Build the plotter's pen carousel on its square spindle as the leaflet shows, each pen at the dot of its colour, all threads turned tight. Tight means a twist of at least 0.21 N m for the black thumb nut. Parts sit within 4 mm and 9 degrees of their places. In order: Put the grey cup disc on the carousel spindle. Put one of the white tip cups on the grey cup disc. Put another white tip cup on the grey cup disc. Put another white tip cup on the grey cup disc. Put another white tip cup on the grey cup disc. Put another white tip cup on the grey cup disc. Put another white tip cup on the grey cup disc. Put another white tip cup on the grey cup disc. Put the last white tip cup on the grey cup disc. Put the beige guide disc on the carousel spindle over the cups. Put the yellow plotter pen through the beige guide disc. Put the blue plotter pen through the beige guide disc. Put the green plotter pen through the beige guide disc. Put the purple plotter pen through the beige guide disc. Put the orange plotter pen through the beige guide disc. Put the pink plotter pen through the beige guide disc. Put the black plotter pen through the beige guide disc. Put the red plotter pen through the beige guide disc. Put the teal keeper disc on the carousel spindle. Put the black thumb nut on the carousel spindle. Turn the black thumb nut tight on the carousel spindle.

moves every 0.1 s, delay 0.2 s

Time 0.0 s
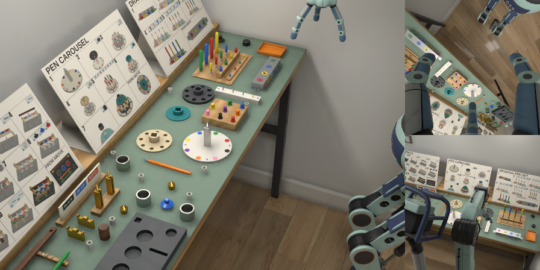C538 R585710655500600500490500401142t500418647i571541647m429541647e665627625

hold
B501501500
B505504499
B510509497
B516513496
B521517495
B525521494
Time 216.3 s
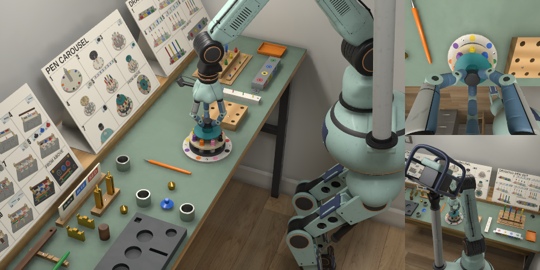C538 R503768618500600500582500557026t500479646i518510647m482511646e565646636

R500501500
hold
Ri503502500m498501500
Rt500499500
R500500500500496500500
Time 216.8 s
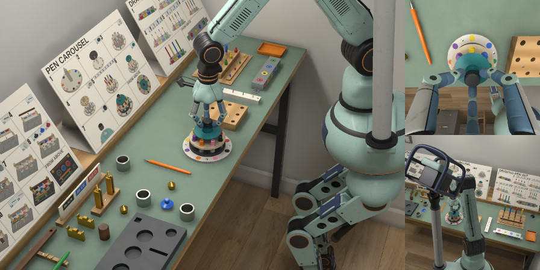C538 R503768618500600500582500557032t500476646i521512647m479512646e565646636

R500500500500488500500t500499500i500500499
R500500500500475500500
R500500500500459500500
R500500500500449500500
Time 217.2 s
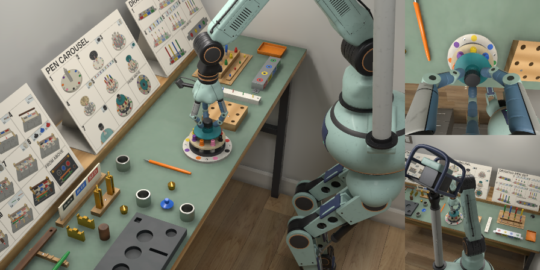C538 R503768618500600500569500573035t500475646i522513646m478513646e565646636

R500500500500445500500
R500500500500446500500
R500500500500445500500
R500500500500445500500
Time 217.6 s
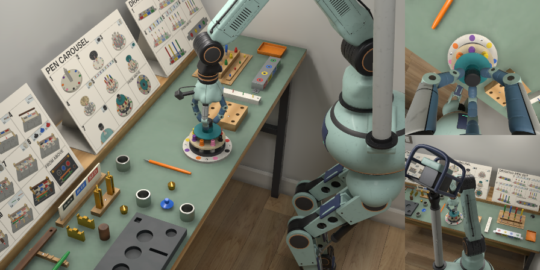C538 R503768618500600500496500600035t500475646i522513646m478513646e565646636

R500500500500445500500
R500500500500446500500
R500500500500445500500
R500500500500445500500
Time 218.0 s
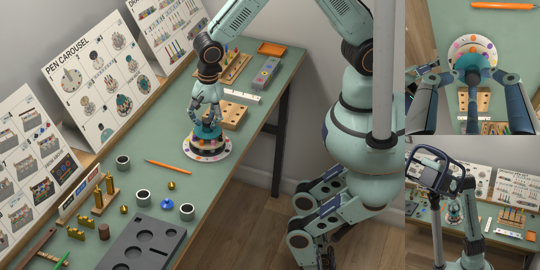C538 R503768618500600500424500565035t500475646i522513646m478513646e565646636

R500500500500445500500
R500500500500445501500
R500500500500445501500
R500500500500446500500
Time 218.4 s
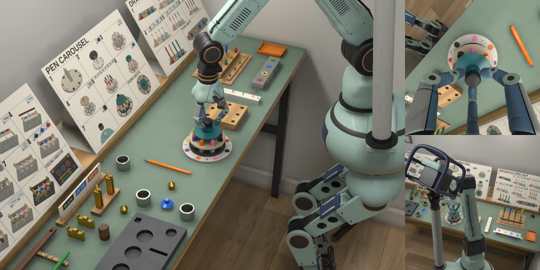C538 R503768618500600499401500487035t500475646i522513646m478513646e565646636

R500500500501446500500
R500500500501446500500
R500500499500445500500
R500500500500445500500
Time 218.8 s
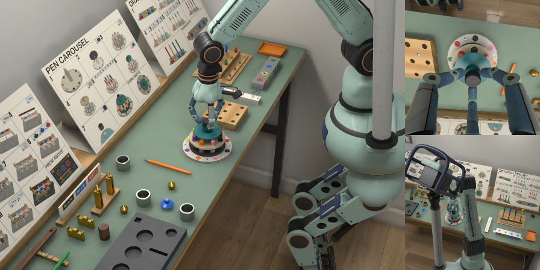C538 R503768618500600500441500419035t500475646i522513646m478513646e565646636

R500500500500445500500
R500500500500445500500
R500500500500445501500
R500500500501446501500
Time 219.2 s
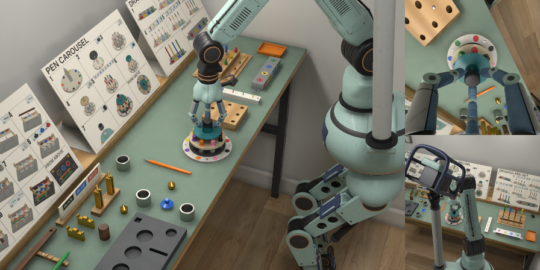C538 R503768618500600499521499402035t500475646i522513646m478513646e565646636

R500500500501446500500
R500500500500445500500
R500500500500445500500
R500500500500453500500
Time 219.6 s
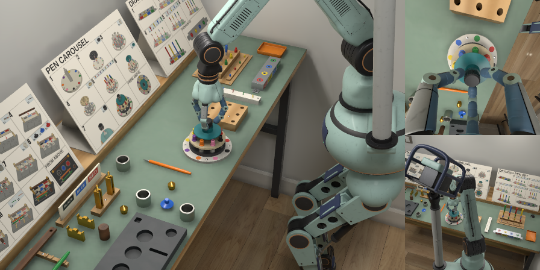C538 R503768618500600499586500449035t500475646i522513646m478513646e565646636

R500499500500467500500
R500499500500482501500
R500500500500493501500
hold
